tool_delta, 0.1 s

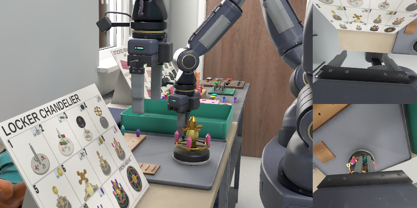R 91 379 1292, -1 100 0, 61 0 79, 12. L -13 180 824, 0 100 0, 27 0 96, 110. Base. Camera 461, 0 22 98, 100 -2 0

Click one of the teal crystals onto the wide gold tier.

R499499500500500500515 L500500500 B500500500
